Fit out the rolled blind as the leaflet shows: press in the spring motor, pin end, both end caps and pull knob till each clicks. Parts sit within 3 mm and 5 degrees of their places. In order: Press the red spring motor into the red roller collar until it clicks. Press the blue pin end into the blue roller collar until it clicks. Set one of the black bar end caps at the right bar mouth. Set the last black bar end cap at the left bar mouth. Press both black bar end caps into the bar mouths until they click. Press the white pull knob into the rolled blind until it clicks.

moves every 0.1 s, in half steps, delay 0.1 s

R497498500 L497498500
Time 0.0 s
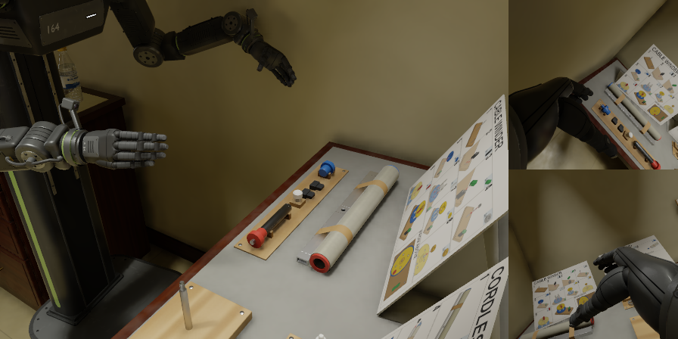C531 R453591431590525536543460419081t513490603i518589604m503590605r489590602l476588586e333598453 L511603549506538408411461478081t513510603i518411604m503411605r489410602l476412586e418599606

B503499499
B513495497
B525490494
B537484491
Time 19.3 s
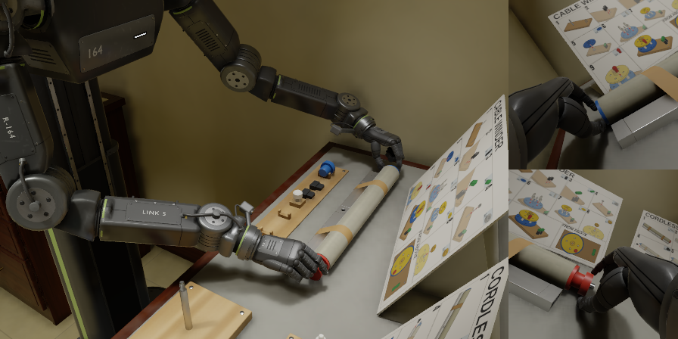C531 R520652413560579511572452450029t513511605i512568606m505537562r491534555l482533549e406605410 L580652502521587455426544550011t512477604i513444605m505463562r492466556l482467550e488596539

hold
hold
hold
hold
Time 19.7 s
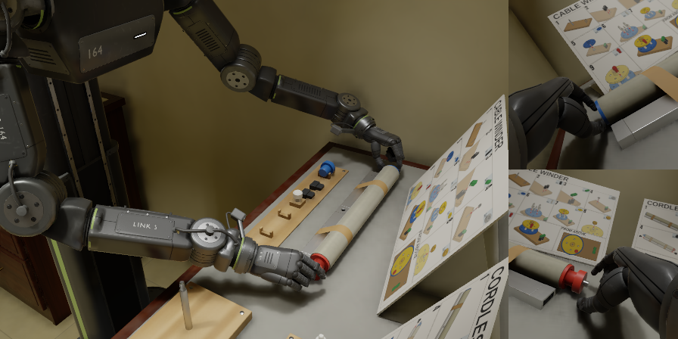C531 R519652411561576523574456450030t512511605i512568606m505537562r492534556l482533550e405604408 L580652502521587455426544550011t512477604i513444605m505463562r492466556l482467550e488596539

Rt500501500
Rt500503500i500498500
Rt500508500i500492500
Rt500512500i500487500
Rt500508500i500491500
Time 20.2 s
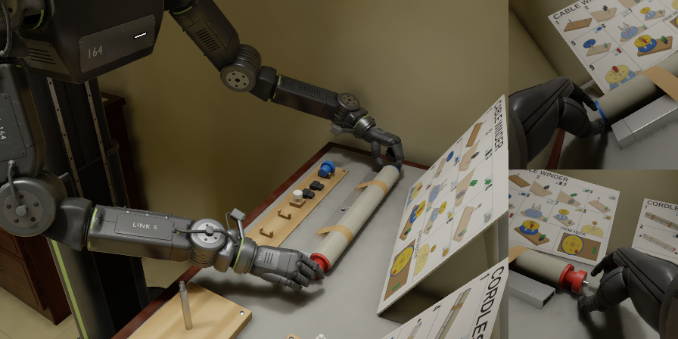C531 R519652411561576523574456450022t512515605i512563606m505537562r492534556l482533550e405604407 L580652502521587455426544550011t512477604i513444605m505463562r492466556l482467550e488596539

Rt501511498i502488497m500500499r500500499
Rt500501500i500497500m500500501r500501500
Rt500502499i500495499m500500501r500501500
Rt501515495i502484494m500500499r500500499l500500499
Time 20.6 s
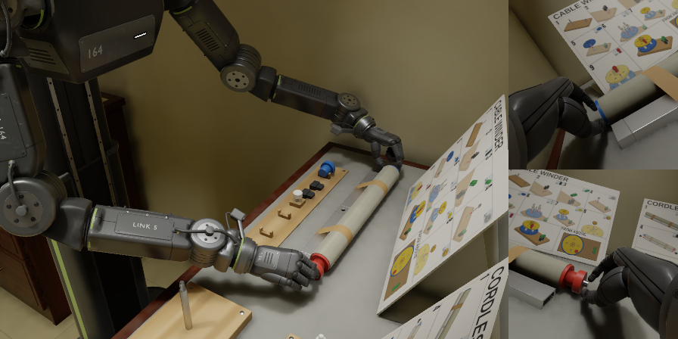C531 R519652411561576523574456450008t513524604i513553605m505537562r492534555l482533550e405604407 L580652502521587455426544550011t512477604i513444605m505463562r492466556l482467550e488596539

Rt500500501i500502500m500499500r500499500l500500501
R502500507t500497502i499507502m500499500
R507500513m500500501r500500501 L497496497500500503500
R512500520
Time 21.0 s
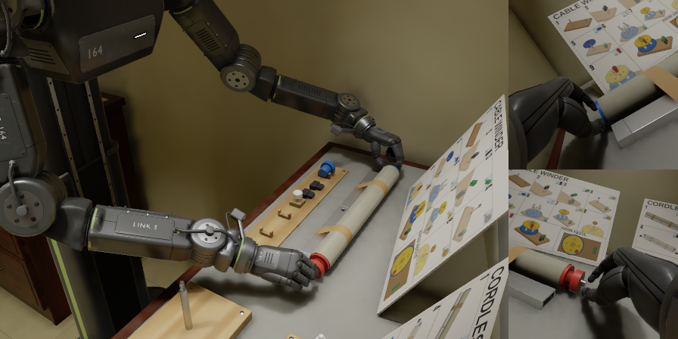C531 R519653412561576523574456450006t513526604i513553605m505536562r492533555l482533550e405604408 L580652502521587455426544550011t512477604i513444605m505463562r492466556l482467550e488596539

R514500521t500499500i500501500
R514500521e521498506 L494498495
R514502521e519498508 L492498488
R512502520e518500509 L488500483
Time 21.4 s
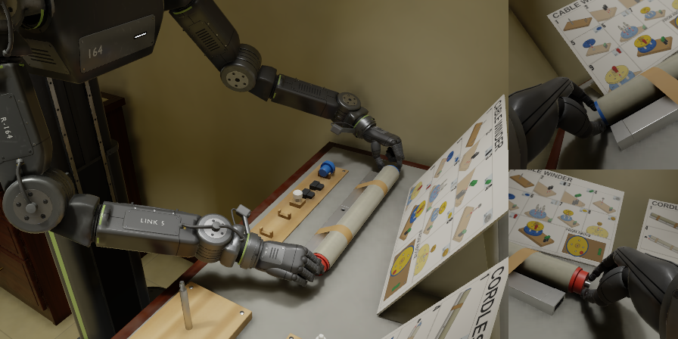C531 R522653415561576523574456449008t512525605i513554605m505537563r492534556l482533551e408604410 L580652502520587455425543550011t512477604i513444605m505463562r492466556l482467550e488596540

R511502519e516502515 L488500483
R510502516e514502514 L488500483
Rt503499500e513500513 L488502486t503501501
R502500507i500499500 L493500492
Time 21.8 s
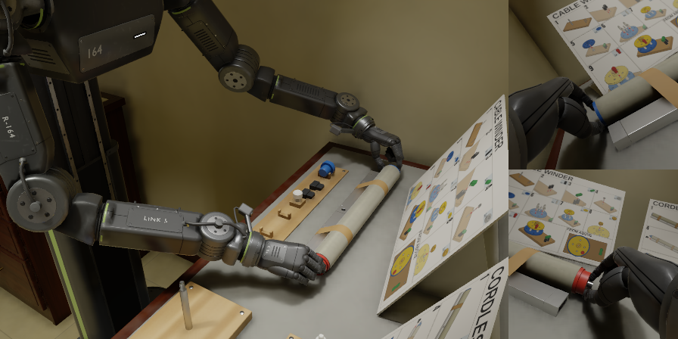C531 R522653416561576522574456449008t510525604i513555605m505537563r492534556l482533551e409604411 L580652501521587456425543549011t510476604i512443605m505463562r492466556l482467550e487596540

R497496500t504499500 L497500497t504502501
R493496497t504499501 L500498503
R491496492t504499501 L502496507t505502500i501501500
R491496492 L502496507
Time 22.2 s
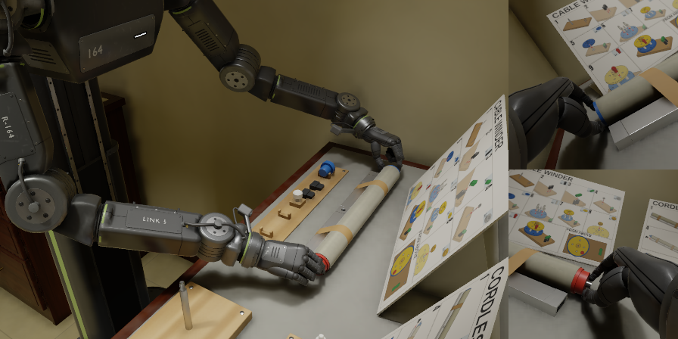C531 R522653415561576523574456449009t512524604i513554605m505537563r492534556l482533551e408604410 L580652502520587455425543550011t512477605i513444605m505463562r492466556l482467550e487596540

Rt503499500
Rt502500500
Rt499500500
Rt498501500 L497498500t500501500i499500500
Lt499500500
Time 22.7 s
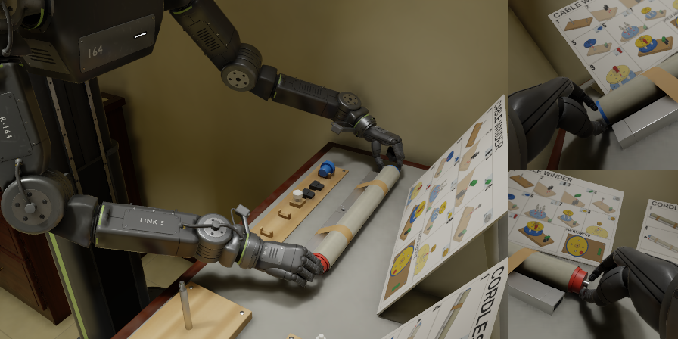C531 R521653414561576523574456450009t514524605i513554605m505537563r492534556l482533551e408604409 L581652502520587455425543550012t515478605i513444605m505463562r492466556l482467550e488595540

L496482505t499506500i499494500
Rt499500500 L494454508t499511500i500488500
L479430514496498492500t498510500e457504557
L452420518489498481500t499506500e422516563
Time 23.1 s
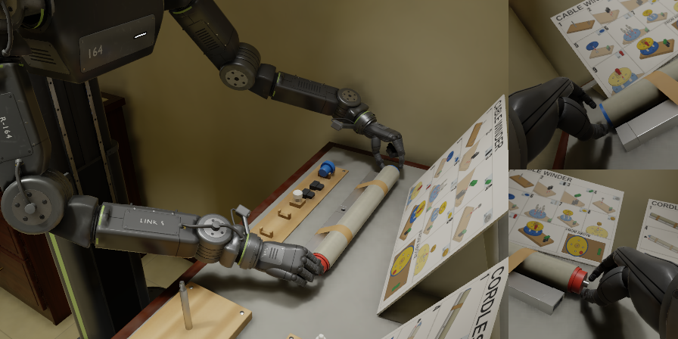C531 R521653414561576523574456450008t513525605i513554605m505537563r492534556l482533551e408604409 L580647504521587455425544550026t513487605i513434606m505463562r492466556l482467550e485595544

L427430518481498469500e394530543
L408450519476498460500
L393472519475498457500
L374488520478496460500
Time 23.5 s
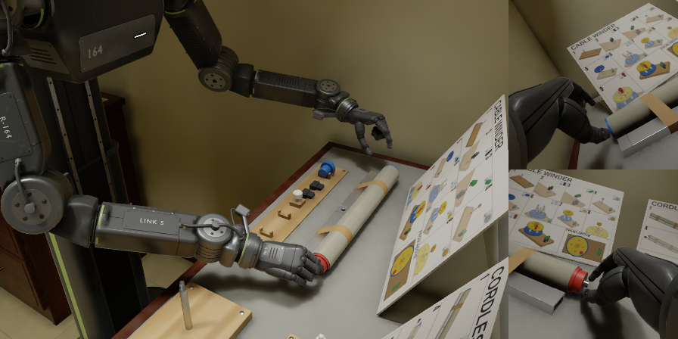C531 R521653414561576523574456450008t513525605i513554605m505537563r492534556l482533551e408604409 L570638506534578448433559545029t513490605i513432605m505463562r492466556l482467550e473599550

L359500523487496469500e349526474
L349506525495494483500e349502507
L364522522501496493500e375484528
L394542517503496500500e414484518
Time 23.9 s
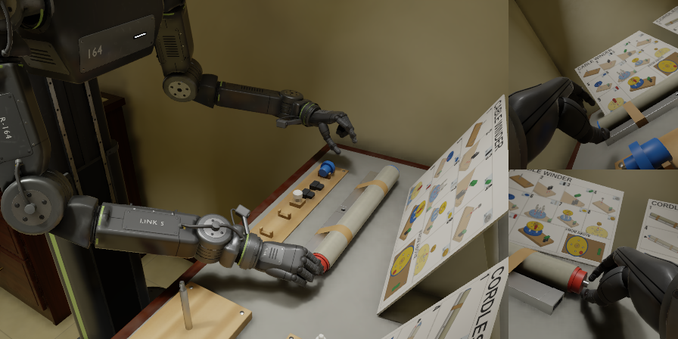C531 R521653414561576523574456450008t513525605i513554605m505537563r492534556l482533551e408604409 L549637509547569444442571539029t513490605i513432605m505463562r492466556l482467550e449604546

L431548509e452492500
L463536504
hold
hold
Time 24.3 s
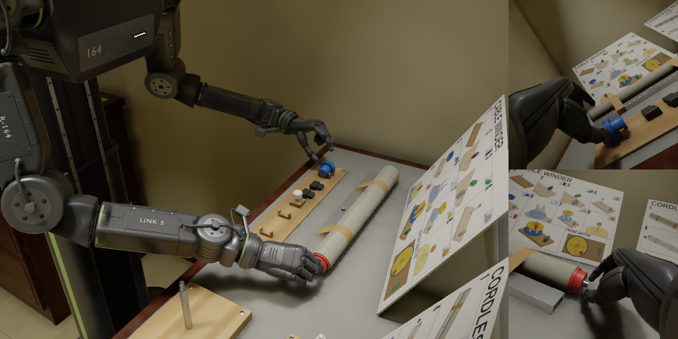C531 R521653414561576523574456450008t513525605i513554605m505537563r492534556l482533551e408604409 L538644511547569446441571539029t513490605i513432605m505463562r492466556l482467550e438602548

hold
hold
L504504498508502512500
L509512495517502524500
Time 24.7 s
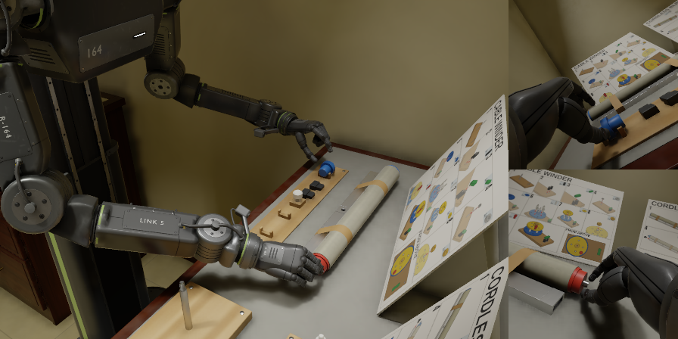C531 R521653414561576523574456450008t513525605i513554605m505537563r492534556l482533551e408604409 L537644511547569446441571539029t513490605i513432605m505463562r492466556l482467550e437602548

L513520493524502534500
L515528491524500537500
L514530488522500533500
L514530488519500528500e586454579
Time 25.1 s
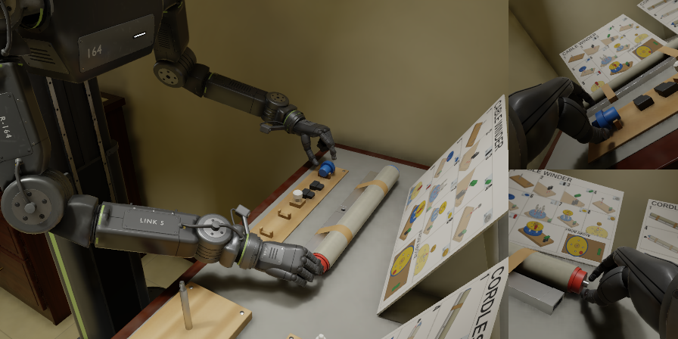C531 R521653414561576523574456450008t513525605i513554605m505537563r492534556l482533551e408604409 L540648510533583454430554547029t513490605i513432605m505463562r492466556l482467550e443598558

L511522493513500518500e569462555
Le542476534
hold
hold
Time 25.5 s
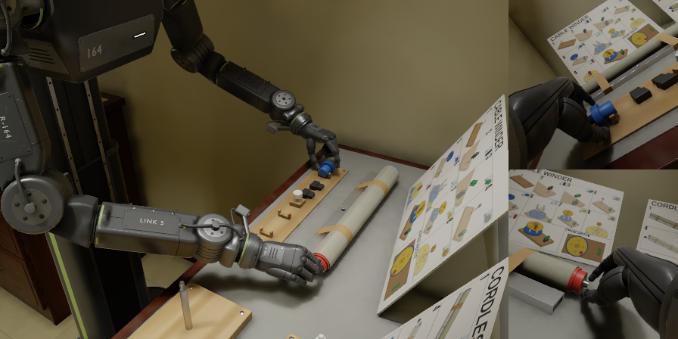C531 R521653414561576523574456450008t513525605i513554605m505537563r492534556l482533551e408604409 L541652509524589461425543551027t514488604i513432605m505463562r492466556l482467550e454592568

Lt498503500
hold
Lt498496500i500505500
hold
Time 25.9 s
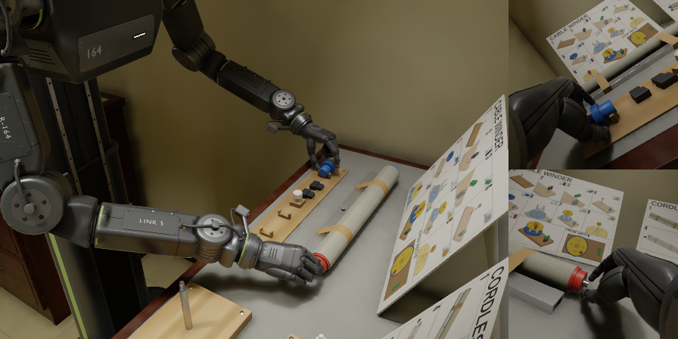C531 R521653414561576523574456450008t513525605i513554605m505537563r492534556l482533551e408604409 L541652509524589461425542551026t514487604i513433606m505463562r492466556l482467550e455591569

Lt499496500i500505500
Lt499496500i500506500
Li500506500
Lt500494499i501508499m500500499r500500499l500500499
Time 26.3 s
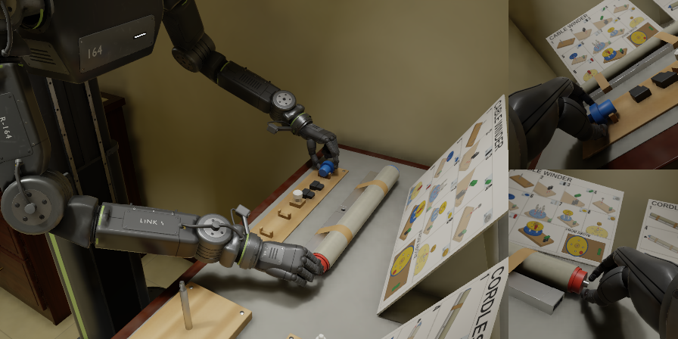C531 R521653414561576523574456450008t513525605i513554605m505537563r492534556l482533551e408604408 L541652509524589461425543551020t513483604i513437606m505463562r492466556l482467550e455591569

Lt501485497i502516496m500500497r500500497l501500498
Lt501482495i502519494
L497488500500500497500t501489497i501511497m500500497l501500498
L496470499495500493500t501491498i501508498m500500497r500500498l501500498
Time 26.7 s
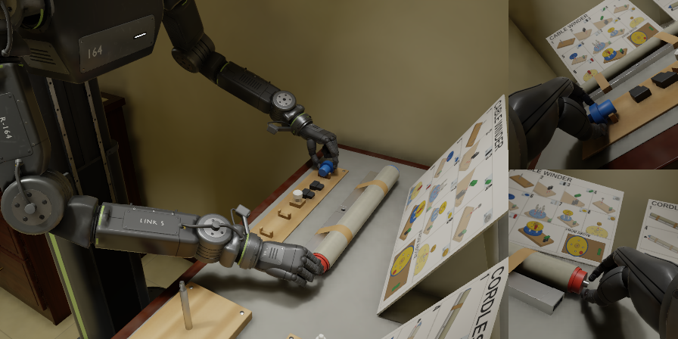C531 R521653414561576523574456450008t513525605i513554605m505537563r492534556l482533551e408604408 L541652509524589461425543551018t513482604i513439605m505463559r492466553l482467548e455592569

L494452501493500489500r500500498
L496442499491500485500m500500497r500500498l500500498
L507442503490500484500t501491499r500500498l500500498
L531446507488500483500t501489498i501511498m500500498r500500498
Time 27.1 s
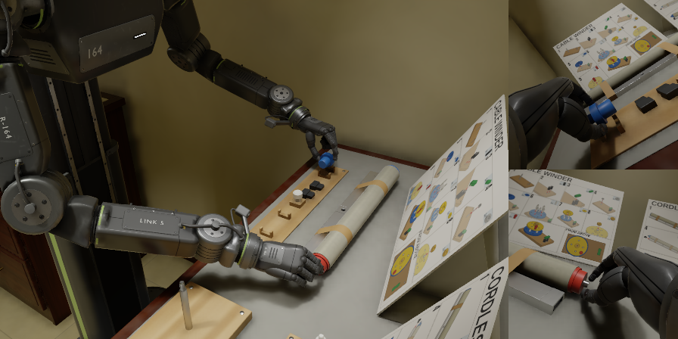C531 R521653414561576523574456450008t513525605i513554605m505537563r492534556l482533551e408604408 L541645509529586458428548549019t513482604i513439605m505463556r492466551l483467546e452591569

L561458513490500484500t501486497i501513497m500500498r500500498l500500498
L595478519491500485500t501491499i501508499r500499498l500499498
L616494524492500488500m500499498
L630504527493500489500t501489498i502511498
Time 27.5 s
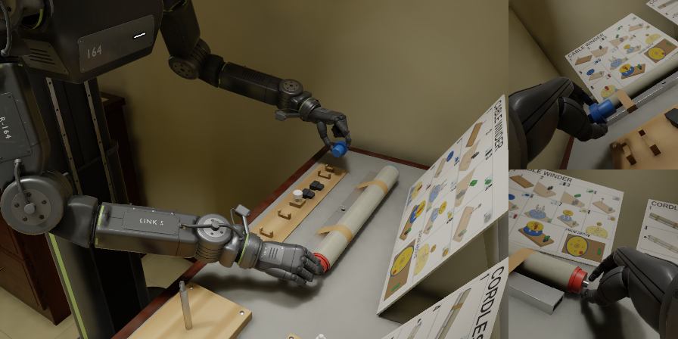C531 R521653414561576523574456450008t513525605i513554605m505537563r492534556l482533551e408604408 L552639511536581453432557546019t513482604i513439605m505463554r492466548l482466544e452595564

L629512518t501487497i502514497r500499499l500499500
L619522505502500501500t501485496i502516496
L601534489508500512500t501482495i502518495
L584544475515500520500t501480494i502520494r499499499l500499499
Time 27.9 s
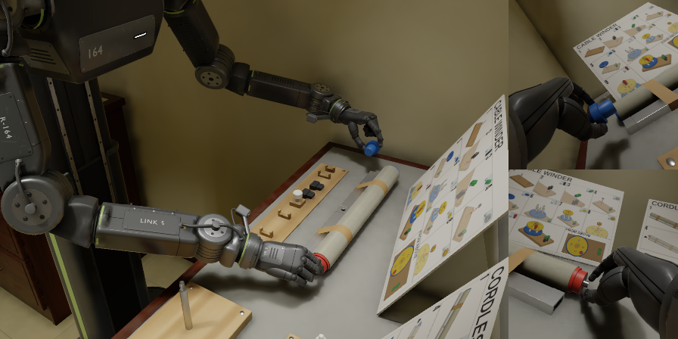C531 R521653414560576523574456450008t513525605i513554605m505537563r492534556l482533551e408604408 L572642513537578450434560545018t513482604i513439605m505462553r492465548l482465543e470598553

L565548467518500525500i502521494
L550548466520498523500t502480494
L536536475518498519500
L520520485
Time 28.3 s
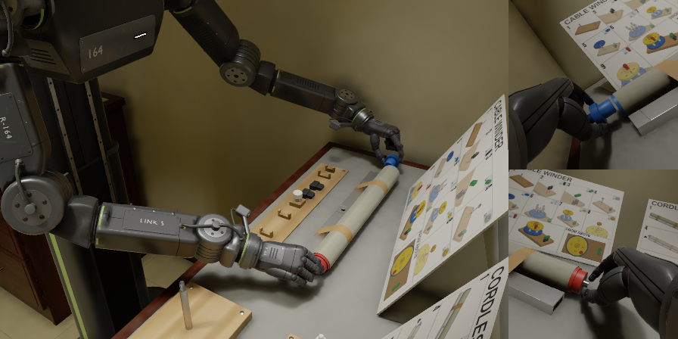C531 R521653414561576523574456450008t513525605i513554605m505537563r492534556l482533551e408604408 L583651509527586457427547550018t513481604i513439605m505462553r491464547l482464542e487594545

hold
hold
Lt501487497i502514497
Lt501493499i501508499r500499500
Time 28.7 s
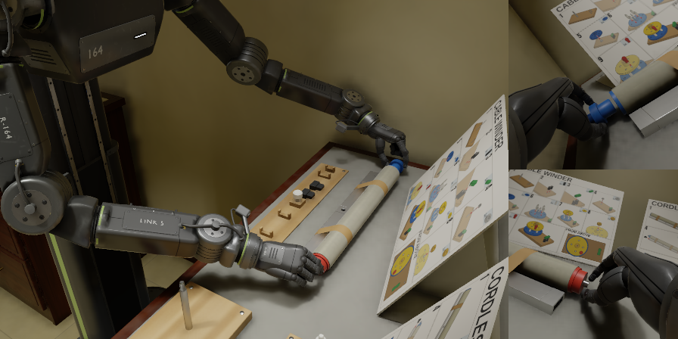C531 R521653414561576523574456450008t513525605i513554605m505537563r492534556l482533551e407604408 L585653508524589461425543551018t513481604i513439605m505462553r491464547l482464542e492592542

hold
R499498502502500501500 L494498495499502502500
R499498504 L489498491499504502500
L486498486
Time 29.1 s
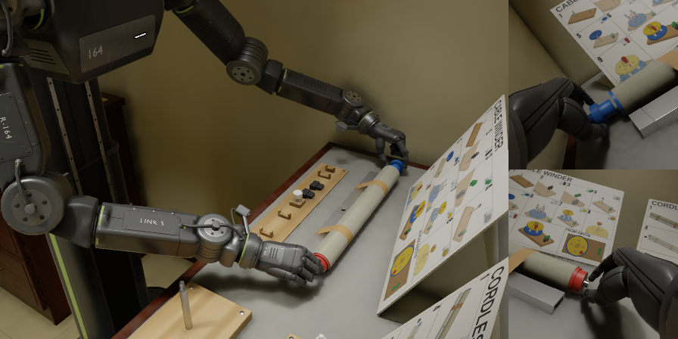C531 R521653415560576523575457449008t513525605i513554605m505537563r492534556l482533551e408604408 L585653507523589461426542552019t513483604i513439605m505462553r491464547l482464542e492592542

L484496485
L485496483e494502508
L485496483
L487498484
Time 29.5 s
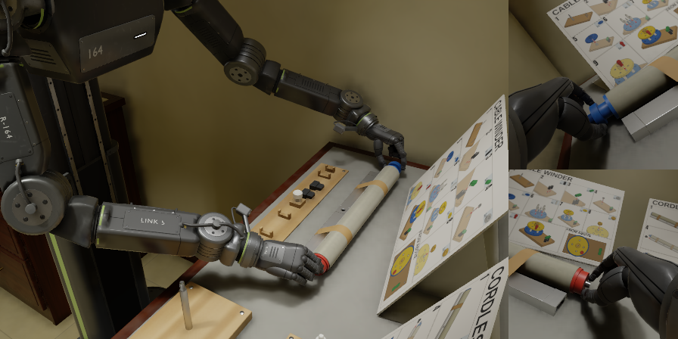C531 R521653415560576524575457449008t512525605i513554605m505537563r492534556l482533551e408604408 L583652505523589460426542552019t513483604i513439605m505462553r491463547l482464542e490593543

R497500500 L487498484
hold
hold
Ri500501500
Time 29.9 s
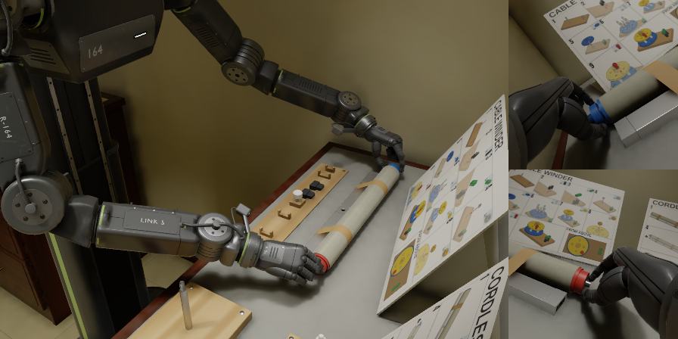C531 R521653415560576524575457449008t512525605i513554605m505537563r492534556l482533551e408604408 L581652503523589460426542552019t513483604i513439605m505462553r491463547l482464542e489593544

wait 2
Lt500495499i501504499
Lt500501500i500501500
Li500499500
Lt500502500i500499500
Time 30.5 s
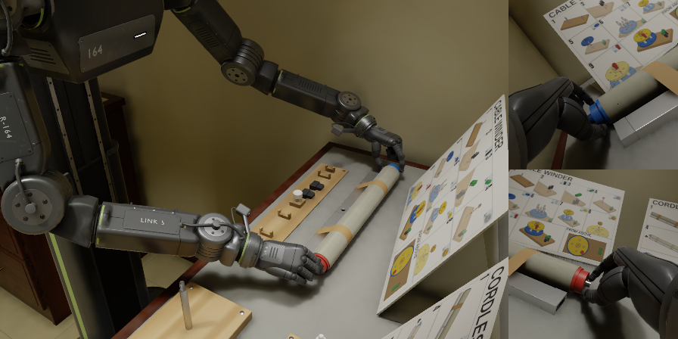C531 R521653415560576524575457449008t512525605i513554605m505537563r492534556l482533551e408604408 L581652503523589460426542552021t513484604i513438605m505462553r491463547l482464542e489593544

Lt500502500i500498500
Lt500503500i500497500
Lt500504500i500496500m500501504r500502502l500501503
Lm500500505r500501503
Ri500500501 Lm500500505r500502505l501502505
Lm500500505r500500504l500501502
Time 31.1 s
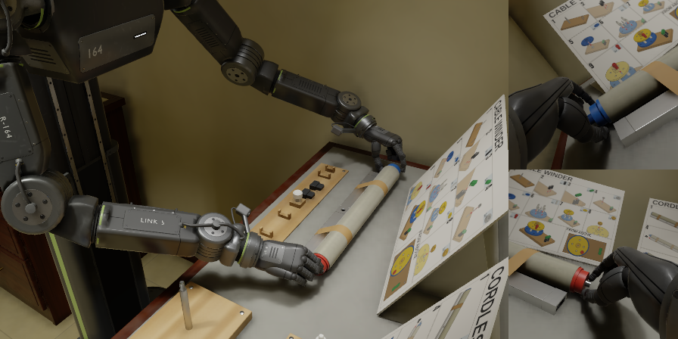C531 R521653415560576524575457449008t512525605i513554605m505537563r492534556l482533551e408604408 L581652503523589460426542552027t513488604i513433605m505463556r491465549l481465544e489593544

L501498506496500502500m500500504r500500502l501502503
L509498517489502504500m500500503r500500502
L511498522486502504500m500500502l501501502
L509496517490502502500r500500502
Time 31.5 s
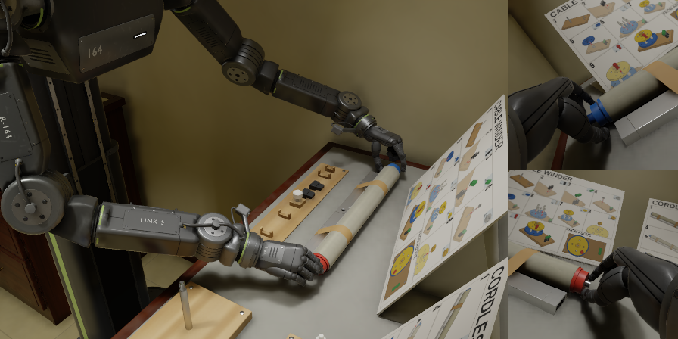C531 R521653415560576524575457449008t512525605i513554606m505537563r492534556l482533551e408604408 L581653504522588458426543552028t513489604i513433605m505463561r491465553l482468548e490593543

Ri499500499
R497498500 Lr500500501l500499501
hold
Ri500501500 Lr500501501
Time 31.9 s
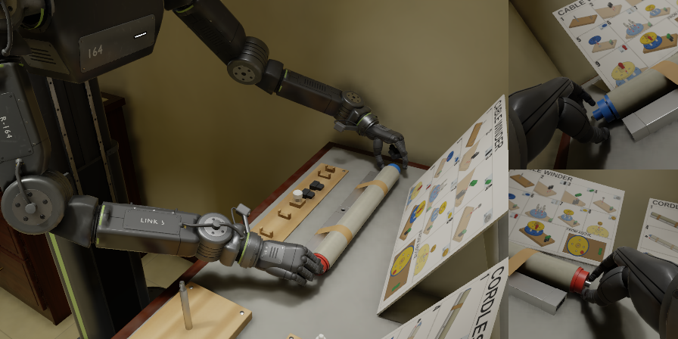C531 R521653415560576524575457449008t512525605i513554605m505537563r492534556l482533551e408604408 L583652506520587454426544551028t513489604i513433605m505463562r492465554l482468549e492592542

Lt500497500i500503500
Lt500491500i500508500
Lt500495500i500504500
Lt501482496i502517496m500500498r500500498l500500499
Lt500498500i500504500m500501500r500499500l500501500
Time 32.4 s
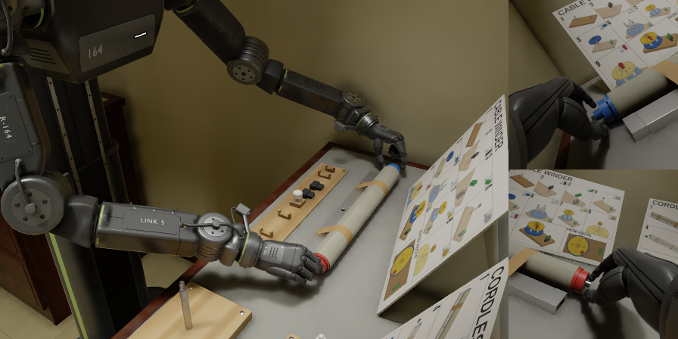C531 R521653415560576524575457449008t512525605i513554605m505537563r492534556l482533551e408604408 L583652506520587455426544551020t513483604i513438605m505463562r492466555l482467550e492592542

Lt499498501i499502501m500500501r500500501l500500501
Lt500490498i501510497m500501500r500500499l500500499
Lt500501500i499500500m500500501r500500501l501500500
L497498497t500503501
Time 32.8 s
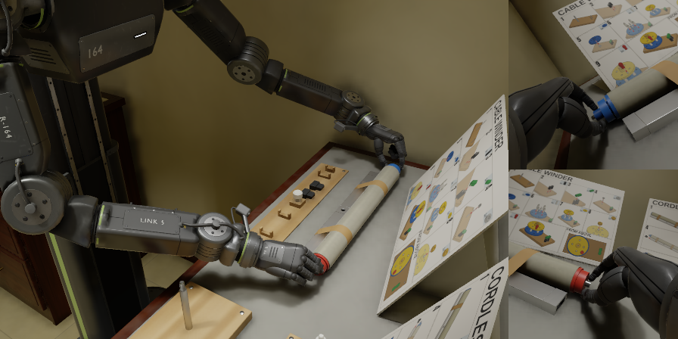C531 R521653415560576524575457449009t512525605i513554605m505537563r492534556l482533551e408604408 L583652506520587455426544551007t513475604i513447605m505464562r492466555l482467550e492592542

R498498499498502499500 L495496493t499505501i499495501r500500501l500500501
R497498500 L490496490t500502501
R502500504 L487498484i500499500
R507502511 L485500483
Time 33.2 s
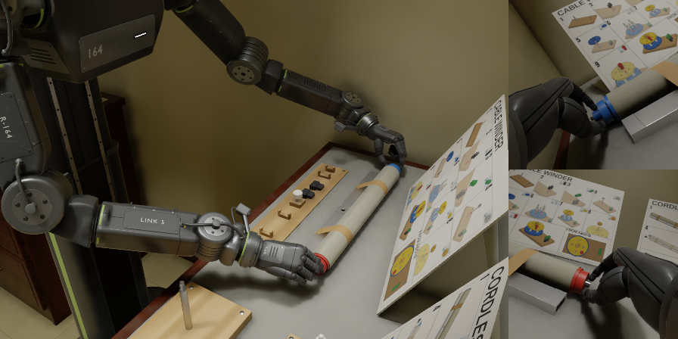C531 R521653415560576523574457449009t512525605i513554605m505537563r492534556l482533551e408604409 L583652505520587454426544551012t513478605i512444605m505464563r492466556l482467550e492592542

R510502516 L487500482
R513504518 L489502481500500500500
L489502481
R509502517 L491502485t505500500
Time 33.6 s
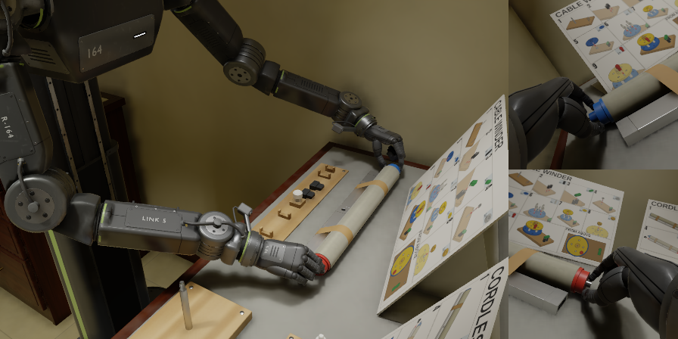C531 R522653415561577521573456448009t512525605i512555605m505537563r492534556l482533551e408604410 L581652504521587455425544550012t509478605i512442605m505464563r492466556l482467550e490593543

R501498511t501499500i500498501 L495500491i501503500
R495496503 L497498497t505499499
R491496498t502499500i501498500 L500496503i502505500
R489496494i501497499 L502496507i502506499
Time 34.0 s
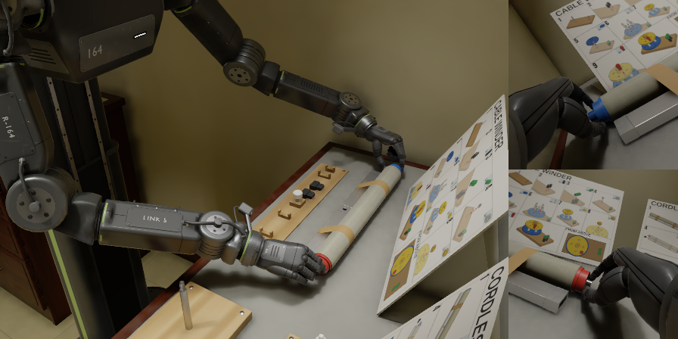C531 R522653415561576521573456448009t512524605i512555606m505537563r492534556l482533551e408604410 L582652504521587455425544550015t513480605i512441606m505464563r492466556l482467550e490593542

L502496507
R492498494 Lt499492499i501509498m500500499r500500499l500500499
Rt499500500i500501500 Lt499486497i501513496m500500497r500500497l501500498
Lt500486497i501513496
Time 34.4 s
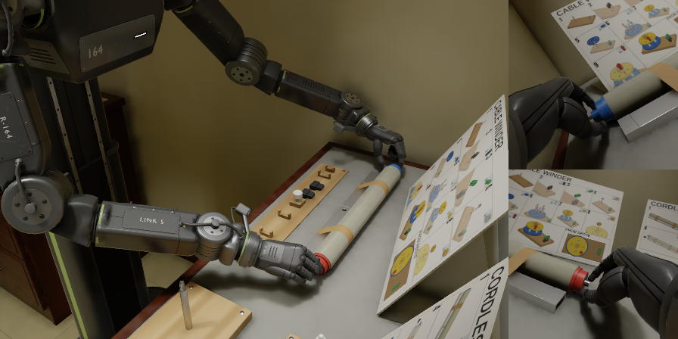C531 R521652415561576522574456449008t513524605i513553605m505537563r492534556l482533551e407604409 L582652505520587455425544550011t514478604i514445605m505464563r492466556l482467550e491592542

Lt500498499i500502499m500500497l501499498
Lt500501500i500499500m500500497r500500498l501500498
Lt500502500r500500498l500500498
R497496500t500497500i499503500 L496494502t500501500l500500499
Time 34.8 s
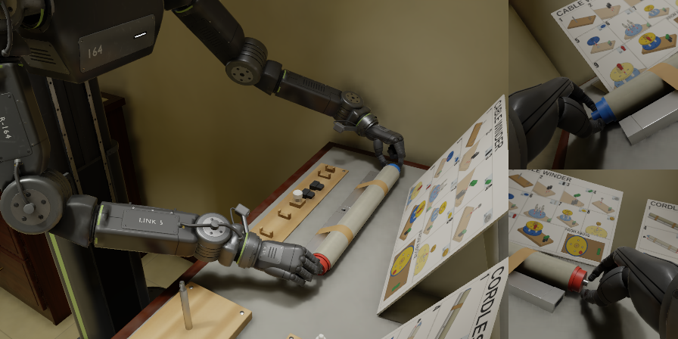C531 R521652414561576522574456449009t512524605i513554605m505537563r492534556l482533551e407604409 L582652505520587455426544551006t513474603i513448604m505464558r492466552l483467547e492592542

R496486499t500496500i499505500 L494472508t500499500m500500501r500500501
R493472497 L489446514501502498500t500499500l500500501
R488460496 L476430514505510491500t500501500i500499500
R487454494i500501500 L460428509508518481500t500506501i500494501m500500502r500500501l500500501
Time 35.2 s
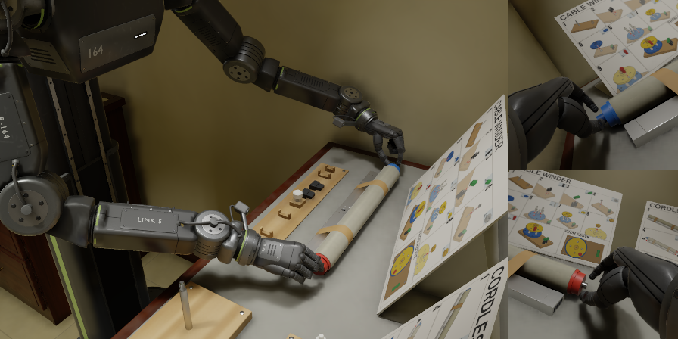C531 R520650414561576522574456449014t512521605i512558605m505537563r492534556l482533551e406604407 L582648506521587455426544551006t513474603i513448604m505464558r492466553l482467547e490592546

R484446495 L450448498511526473500t500507501i500493501r500500502l500500501
R482440493 L443470491512530469500i499494501m500500502l500500501
R478434492 L444488486513534467500t499503500m500500502l500500501e462510518
R476432491498500499500 L444498483513534467500r500500501l500500501e466512511
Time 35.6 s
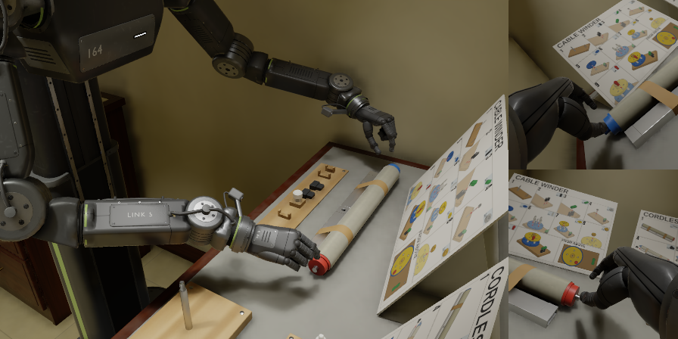C531 R518641413561576522574456449015t512520604i513559605m505537563r492534556l482533551e404601400 L575640506527587458440549563016t513481604i513440605m505464561r492466554l482467548e482592555

R469434491497500497500 L446500485513534467500t500501500i500499500l500500501e468510508
R462438490495500496500 L443500485515534466500t500501500
R453446488494502495500 L443500485516536467500
R448452484492502494500 L444500483518536468500m500500501
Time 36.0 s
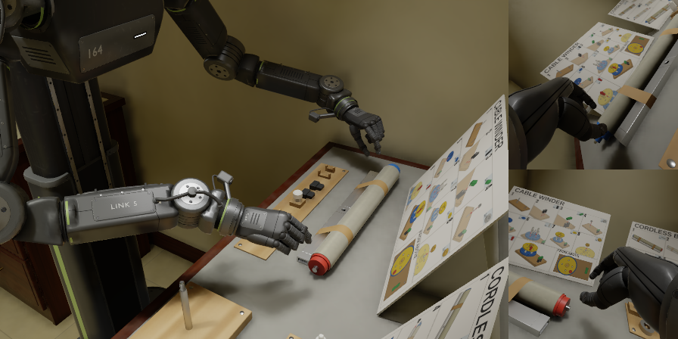C531 R512630411562576520573454450015t512520604i513559605m505537563r492534556l482533551e397597391 L565640504536584459466553578018t513482604i513439605m505464562r492466555l482467549e475594557

R443460482491502492500e445484479 L444502483518536471500
R438468481489502491500e440484482 L444502483520538472500
R434472480486504492500 L444502483520538475500
R431476481486504492500 L444502483522538476500
